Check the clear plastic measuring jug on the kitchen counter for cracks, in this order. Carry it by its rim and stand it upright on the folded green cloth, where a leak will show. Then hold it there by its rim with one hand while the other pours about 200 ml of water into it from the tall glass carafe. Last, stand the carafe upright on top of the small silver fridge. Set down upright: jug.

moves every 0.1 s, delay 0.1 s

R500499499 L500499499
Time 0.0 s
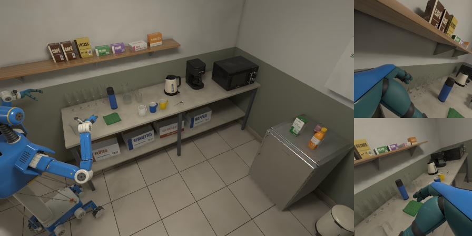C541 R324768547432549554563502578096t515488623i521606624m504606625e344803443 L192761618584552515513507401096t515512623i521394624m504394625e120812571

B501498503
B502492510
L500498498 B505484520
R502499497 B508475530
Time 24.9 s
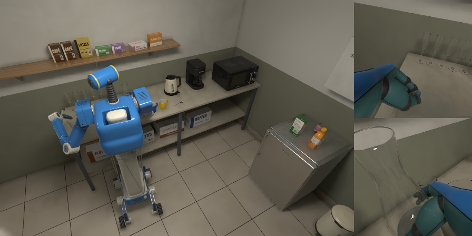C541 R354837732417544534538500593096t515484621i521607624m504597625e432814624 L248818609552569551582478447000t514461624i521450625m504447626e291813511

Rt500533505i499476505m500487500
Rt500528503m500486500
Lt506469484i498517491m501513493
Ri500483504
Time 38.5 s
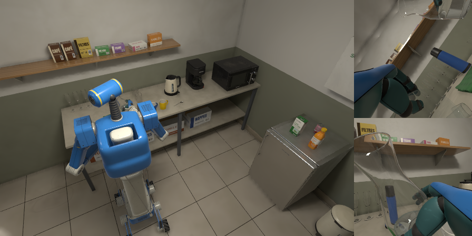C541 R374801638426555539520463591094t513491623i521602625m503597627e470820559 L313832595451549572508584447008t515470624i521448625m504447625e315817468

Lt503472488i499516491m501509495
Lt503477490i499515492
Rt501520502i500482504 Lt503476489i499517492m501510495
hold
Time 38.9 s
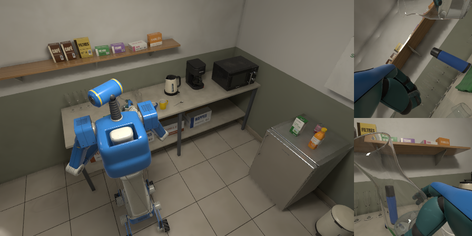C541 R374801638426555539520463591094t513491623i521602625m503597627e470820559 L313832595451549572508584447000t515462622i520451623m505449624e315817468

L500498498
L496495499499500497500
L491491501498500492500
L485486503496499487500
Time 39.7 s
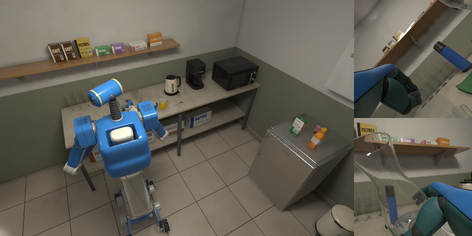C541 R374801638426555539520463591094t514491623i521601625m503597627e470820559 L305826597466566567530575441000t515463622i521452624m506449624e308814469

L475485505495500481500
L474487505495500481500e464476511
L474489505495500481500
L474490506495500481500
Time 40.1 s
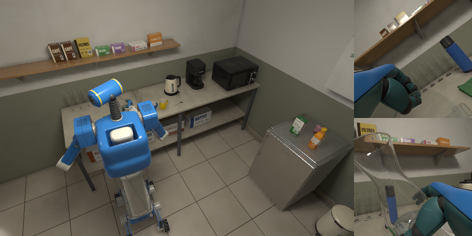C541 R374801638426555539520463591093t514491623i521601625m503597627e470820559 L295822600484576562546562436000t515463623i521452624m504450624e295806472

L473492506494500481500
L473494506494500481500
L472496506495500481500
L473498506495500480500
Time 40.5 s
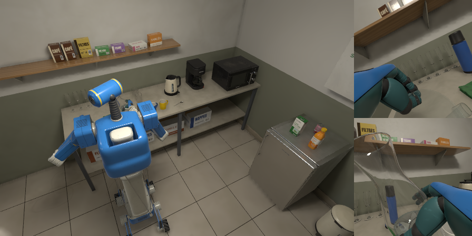C541 R374801638426555539520463591093t514491623i521601625m503597627e470820559 L287820602501582557558546433000t515463623i521452624m504450624e287798475

L473500506495500480500
L474502506494500481500
L474503506494500481500
L475504506494500481500
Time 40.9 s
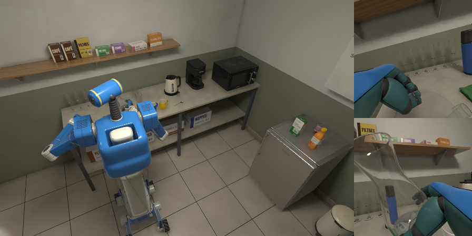C541 R374801638426555539520463591093t514491623i521601625m503597627e470820559 L277821605522583552567525430000t515463623i521452624m504450624e278787478

L476503506494499481500
L478502508494499481500
L479499509494499481500e490478523
L482498509495499482500e493485524
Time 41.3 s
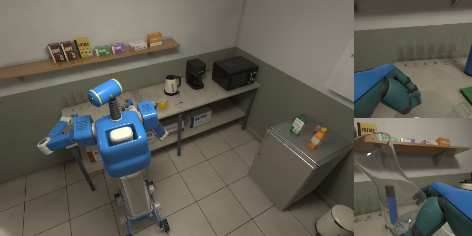C541 R374801638426555539520463591093t514491623i521601625m503597627e470820559 L268823608542578545571502430000t515463623i521452624m504450624e272777485

L484497509495499483500
L489498507495500487500
L493497504496500490500
L497497501
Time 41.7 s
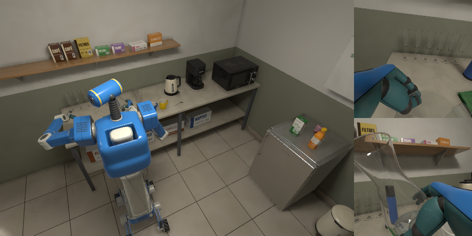C541 R374801638426555539520463591093t514491623i521601625m503597627e470821559 L262823612558571541570483431000t515463623i521452624m504450624e270773493

L500497499500500498500
Rt499519502
hold
hold
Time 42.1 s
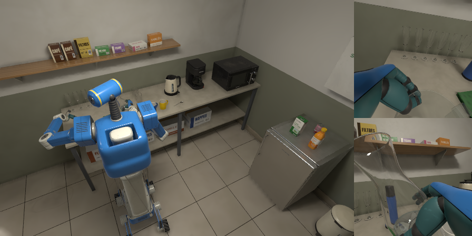C541 R374801638426555539520463591093t514491623i521601625m503597627e470820559 L262823612560569540569481431000t515463623i521452624m504450624e271774495

hold
hold
L503496498
hold
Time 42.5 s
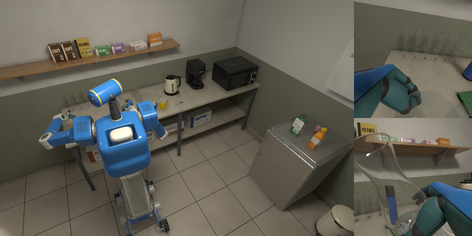C541 R374801638426555539520463591093t513491623i521601625m503597627e470820559 L262823612560569540569481431000t515463623i521452624m504450624e271774495

hold
hold
R501496503 L508495504500499500500
R500496510 L515492509500497499500
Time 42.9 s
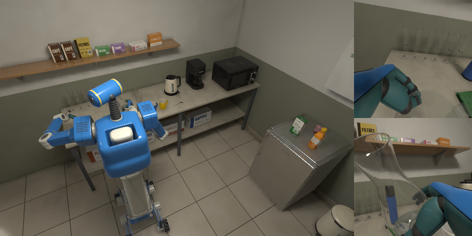C541 R374801638426555539520463591093t513491623i521601625m503597627e470820559 L262823612559569540570481431000t515463623i521452624m504450624e271774495

R499496519 L524489517500495499500
R499496525500501500500t502520502i500483504 L530487522499494500500t505474488m501508495
R497496529 L535486527500493500500
R496496531500501500500e489492524 L538487529500493500500
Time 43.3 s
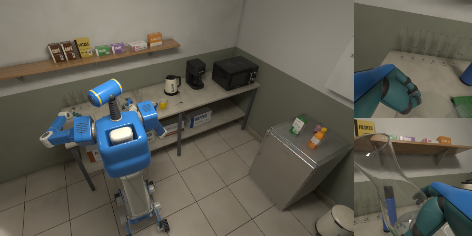C541 R372801647426555539520463591095t513491623i521605625m503597627e467819565 L272819621557569544574480436000t515463623i521452624m504449624e271774500

R496496531e490491524 L539489529500492500500
R497495531500501500500e490490524 L540489529500492500500
R497495531501501500500e489490523 L539491529500492500500
R497495532501502500500e489489523 L540493529500492499500
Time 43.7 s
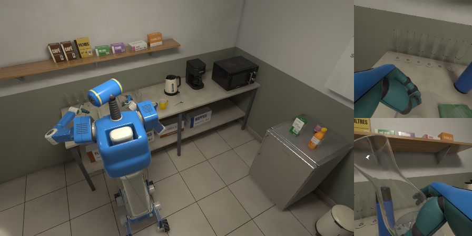C541 R369801660427556539521464591096t514490623i521605624m503597627e463816574 L286817633552569550580480444000t515463623i521452624m504449624e275778511

R497495532 L539495529500492499500
R496495532 L540496529500492500500
R496495531500501500500 L539498529500492500500
R496495530 L540499529500492500500e527509539
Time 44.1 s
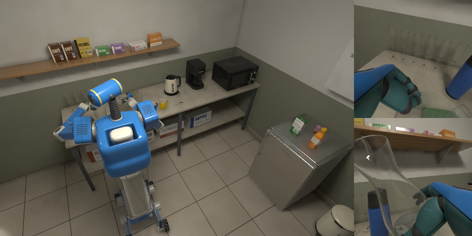C541 R367801673427555541523463590096t514490623i521605624m503597627e459811581 L300816646547569555586479453000t515463623i521452624m504449624e283784524

R497495528 L537500527500492500500e527506537
R497494525501501500500 L534501523500493500500e526504533
R498494519 L526501517500495500500
R498494512 L518499511500496500500
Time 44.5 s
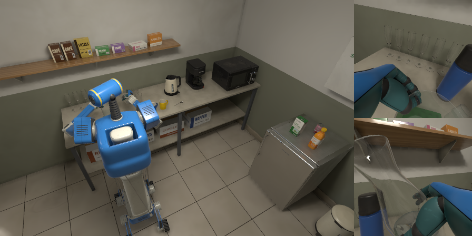C541 R365801684428555541524464590096t514490623i521605624m503597627e454807588 L313818656542569559590479461000t515463623i521452624m504449624e292786536

L509498504
hold
R501494496
hold
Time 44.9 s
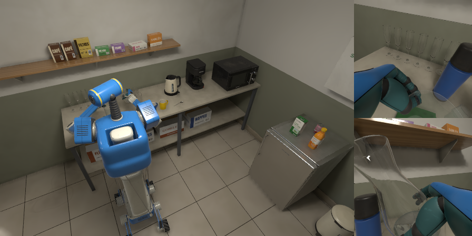C541 R365801686428555541524464590096t514490623i521605624m503597627e453807589 L315818658540570559591479463000t515463623i521452624m504449624e294786539

hold
Rt502520502i500478504m501484499
hold
L499497497
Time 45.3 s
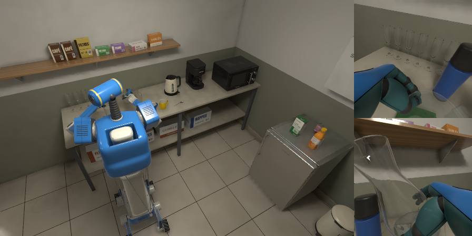C541 R365801686428555542524463590094t514490623i521602625m503597627e453807588 L315818658540570559590479463000t515463623i521452624m504449624e294786539

Rt502520502m501482499
hold
R501495497
hold
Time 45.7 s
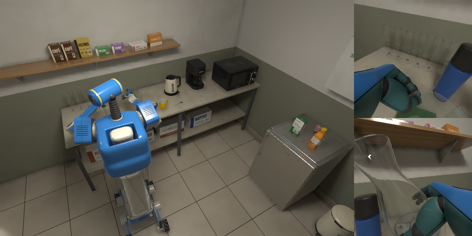C541 R365801686428555542524463590093t515491623i521601625m503597627e453807588 L314818658540570559590479463000t515463623i521452624m504449624e294786539

hold
L500503497500500499500
L500509497
L499512496
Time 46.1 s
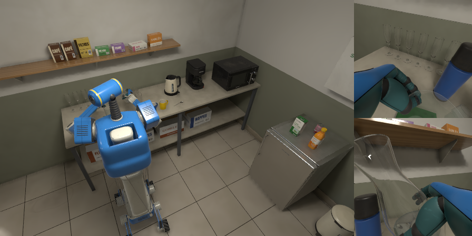C541 R365801686428555542524463590093t515491623i521601625m503597627e453807588 L314820658541570559590479463000t515463623i521452624m504449624e294786539

L499510496t504481493i499512494m500507497
L500505497t501493498i500504498m500502499
Rt500519502 L501501497t500501500i501499500m500499500
Lt501503500i502497500m500497500
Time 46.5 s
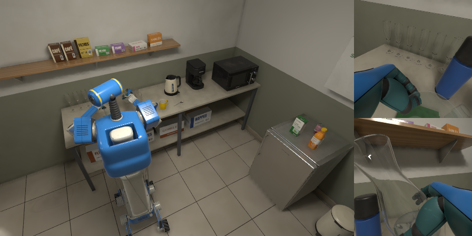C541 R365801686428555542524463590093t515491623i521601625m503597627e453807589 L314824658541569559590478463000t514464623i520451624m504448625e295788538

Lt501505500i501495500m500495500
Lt501513501i500482501m500487500
Lt500510501i500483501m500485500
Lt500505501i500488501
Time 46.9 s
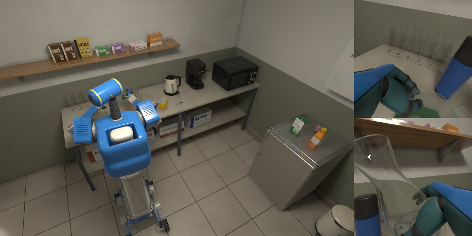C541 R365801686428555542524463590093t514491623i521601625m503597627e453807588 L314824658541569559590478463023t515474624i521436625m504436625e295788538

Lm500495500
hold
Lm500500501
hold
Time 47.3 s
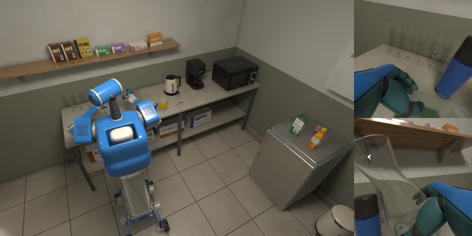C541 R365801686428555542524463590093t514491623i521601625m503597627e453807589 L314824658541569559590478463028t515475624i521432625m504431626e295788538

hold
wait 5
R501496497503500497500 Lt500495500i500505500m500506500
R502496497507500493500
R502498496511499489500 Lt500495500i500505500m500506500
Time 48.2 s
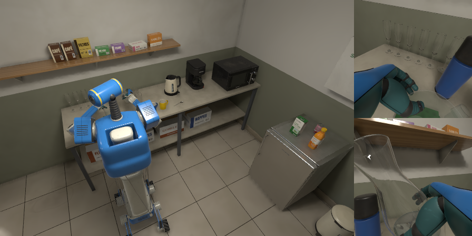C541 R365801686430556543522460589093t514491623i521601625m503597627e453807588 L314824658541569559590478463021t515471624i521436626m504436626e295788538

R502498496513499487500 Lt500496500i500506500m500506500
R502499496514499486500e502500499 Lt500496500i500505500m500506500
R501500496515499486500e501501499 Lt500496500i500506500m500506500
R500502495515499486500e501502498 Lt500496500i500506500m500506500
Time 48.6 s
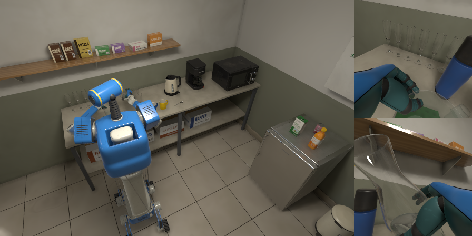C541 R366802686439559553513441580093t515491623i521601625m503597627e454808587 L314824658541569559590478463010t516467624i521442626m504443626e295788538

R499503494514499485500 Lt500496500i500506500m500506500
R498502494514499485500 Lt499496500i500506499m500505499
R498503494514500485500t498520502i501483504 Lt499495500m500501499
R497504493514500485500 Lt500494498i500504498m500504498
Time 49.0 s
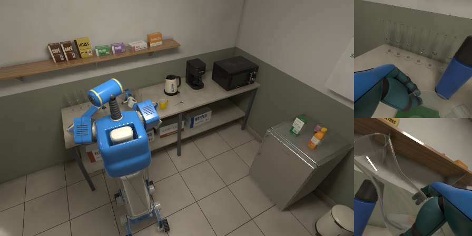C541 R365805686449559563500426568094t516490623i521602625m504597627e454809585 L314824658541569559590478463001t515464625i521449625m504446626e295788538

R497505493513500485500 Lt502482493i499511495m501508496
R497503494511500488500m500485499 Lt504472486i498517491m501512494
R498501495508500491500 Lt504471485i498518491m501512493
R500498496505500495500 Lt504471486i498518491m501513494
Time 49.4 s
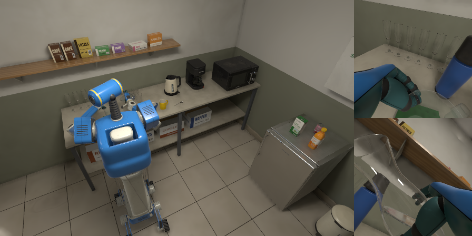C541 R364808685458556571488419557096t515489623i522604625m504596627e452811583 L314824658541570559590478463000t515461624i522450624m504447626e295788538

Lm501513494
Lt505471486
R501495497
hold
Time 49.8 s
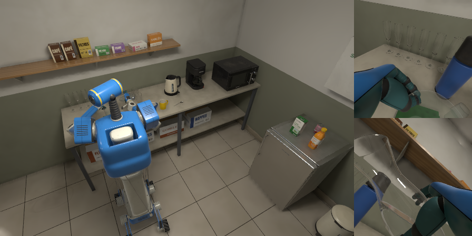C541 R364808685460556573486418555096t515489623i522604625m504596627e452811583 L314824658541570559590479463000t514462624i520451624m501449625e295788538

R500495497502500498500
R500495496506499494500
R499495495508499491500
R499493494509500490500e500498502
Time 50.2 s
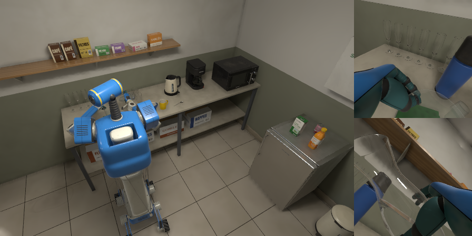C541 R364808685463554576480416550096t515489623i522604625m504596627e452811583 L314824658541569559590479463000t514462624i520451624m501449625e295788538

R498490494509500491500e500497504
R497486494510500490500t501537505i499473503m501483497e501496505
R497486494509500491500e501496506
R498487494507500493500
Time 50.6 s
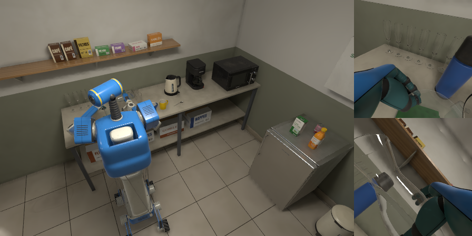C541 R363805684469548582470413540096t515485622i521597626m504594627e452811584 L314824658541569559590479463000t514462624i520451624m501449625e295788538

R499489495505500494500i499479501m500483497
R499490495504500495500
R499490496504500496500
R499492496503500497500
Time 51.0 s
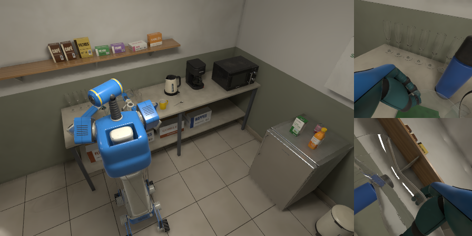C541 R363803683472546584464413535095t516486622i521596626m504595626e453810585 L314824658541569559590479463000t514462624i520451624m501449625e295788538

R500492496502500498500
R500492496502500498500
R500492496
hold
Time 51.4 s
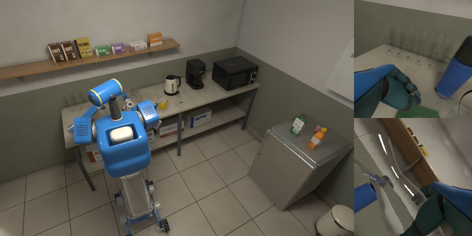C541 R362802683473544586462414533095t516486622i521596626m504595626e453810585 L314824657541569559590479463000t514462624i520451624m501449625e295788538

hold
hold
hold
hold
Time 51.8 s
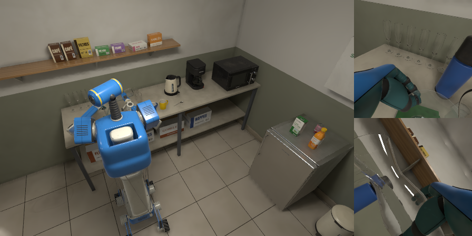C541 R362801683473544586462414533095t516486622i521596626m504595626e453809585 L314824657541569559590479463000t514462624i520451624m501449625e295788538

hold
hold
hold
hold
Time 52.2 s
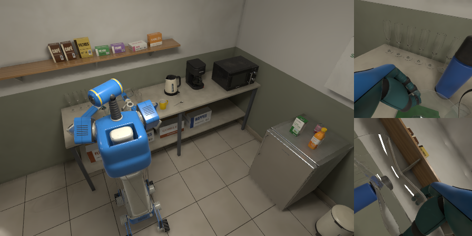C541 R362801683473544586462414533095t516486622i521596626m504596626e453809585 L314824657541569559590479463000t514462624i520451624m501449625e295788538

hold
hold
hold
hold
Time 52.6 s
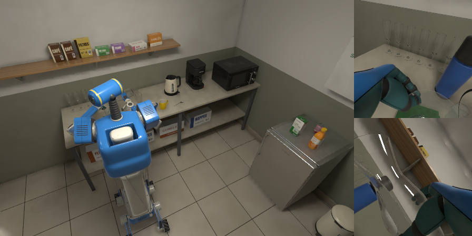C541 R362801683473544586462414533095t516486622i521596626m504596626e453809585 L314824657541569559590479463000t514462624i520451624m501449625e295788538

hold
hold
hold
hold
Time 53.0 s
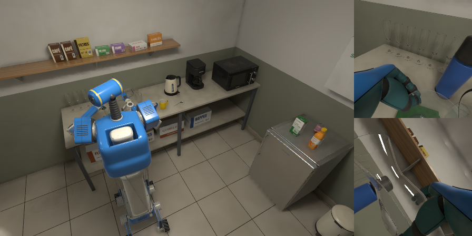C541 R362801683473544586462414533095t516486622i521596626m504596626e453809585 L314824657541569559590479463000t514462624i520451624m501449625e295788538

hold
hold
hold
Lt505470485m504512493
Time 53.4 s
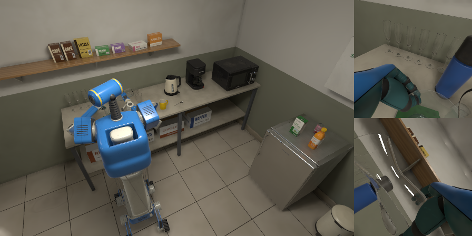C541 R362801683473544586462414533095t516486622i521596626m504596626e453809585 L314824657541569559590479463000t514462624i520451624m501449625e295788538

R501499498499500501500
R503503499497500504500 L500497498
R504508501493500508500 Lm498511494
R506511502489500512500
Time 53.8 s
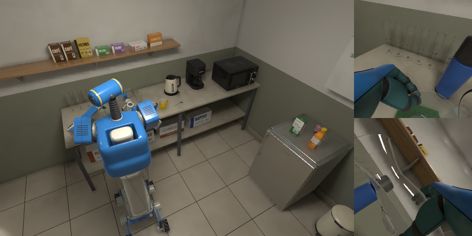C541 R363804683471546584466413536095t516486622i521597626m504596626e453810584 L314824658541569559590479463000t514462624i520451624m508448626e295788538

R506510502487500514500
R506507502486500515500e498501498
R505501501488500514500e499499501 L500498497500500499500
R504497501489500513500e501498503
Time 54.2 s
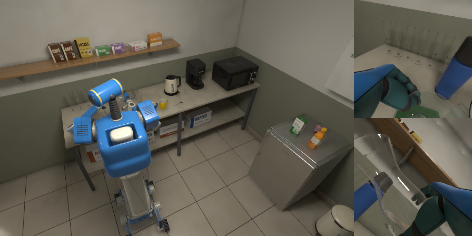C541 R365808685462554575482416552095t516486622i521597626m504596626e452811583 L314824658541569559590478463000t513462624i520451624m504448626e295788538

R503495499493500509500e501498503
hold
R501495498499500501500
Lt507470485m501512493
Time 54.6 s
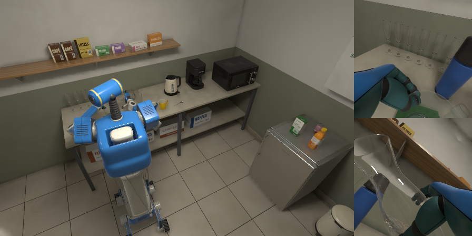C541 R365808685457556571489419557095t516486622i521597626m504596626e453811583 L314824658541569559590478463000t513462624i520451624m504448626e295788538

hold
hold
hold
hold
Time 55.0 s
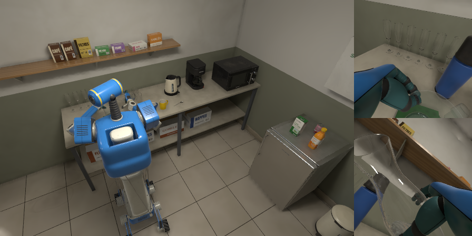C541 R365808685457556571489419558095t516486622i521597626m504596626e453811583 L314824657541569559590478463000t515462624i520451624m509448625e295788538

Lt506475489i499513494m496510495
Lt506478491i500511495
Lm497510495
Lt505476489i495512494
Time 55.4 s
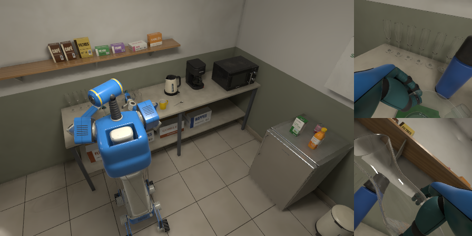C541 R365808685457556571489419558095t516486622i521597626m504596626e453811583 L314824657541569559590478463000t516462624i524451624m505448626e295788538

Lt506473487i495514493
Lt506470485i495516492m500511494
L501496498t506469484
Li495517491m501512494
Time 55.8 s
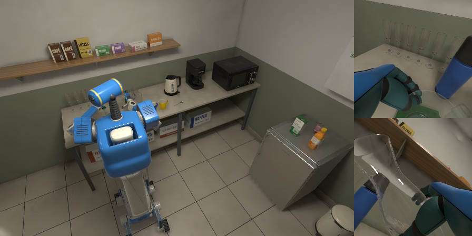C541 R365808685457556571489419558095t516486622i521597626m504596626e453811583 L314824658541569559590478463000t514462624i521451625m502448626e295788538

Lt508469485
hold
hold
R501496497
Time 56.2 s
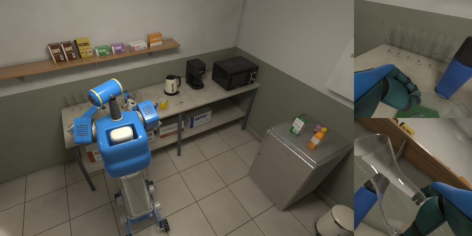C541 R365808685457556571489419558095t516486622i521597626m504596626e453811583 L314824657541569559590478463000t514462624i521451625m503448626e295788538

hold
R501495497499500501500 Lt505482493i499510496m501507497
R502493498496500505500 Lt500498500i500501500m500501500
R503490499493500509500 Lt500502500i500498500m500498500
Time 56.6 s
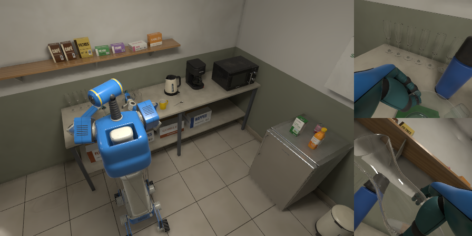C541 R365808685457557570489420559095t516486622i521597626m504596626e453811583 L314824657541569559590478463000t514462624i522451625m503448626e295788538

R506488499489501513500 Lt500504500i500496500m500496500
R508487497488502515500 Lt501508499i500489499m500489499
R511487495487503516500 Lt501518500i500481500m500483499
R513488492488504517500e504503495 Lt501512500i500482500m501486499
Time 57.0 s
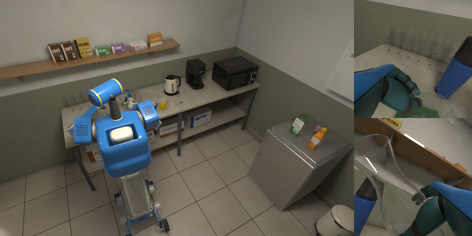C541 R367805685448558562504428570095t516486622i521597626m504596626e454810584 L314824658541569559590478463011t514468624i522444624m503440625e295788538

R516488489489505517500e504506491 Li500489501
R520490484490507517500e503511483 L500494496m501497500
R524490480491509517500e500516476 L499486493
R527490475493511516500e497518469 L498475489
